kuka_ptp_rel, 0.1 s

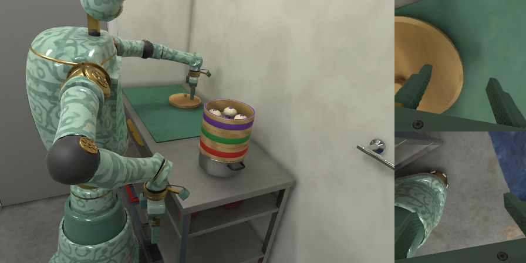R joints 46 90 -83 133 78 -72 71, 240 -382 891, -1 0 -100, 1 -100 0, 110. L joints 76 59 -81 57 114 -94 11, 510 536 958, 2 0 -100, -24 -97 -1, 72. Torso joints 394. Base. Camera 187 -1033 1579, 21 86 -47, 98 -18 10

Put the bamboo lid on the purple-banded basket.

R: PTP_REL {A1 0.00, A2 -0.01, A3 0.00, A4 -0.13, A5 0.07, A6 0.08, A7 -0.17}
L: PTP_REL {A1 0.05, A2 -0.09, A3 -0.01, A4 -0.06, A5 -0.02, A6 -0.06, A7 0.06}
SET_base({forward -4.6, left 16.6, turn_left -0.01})
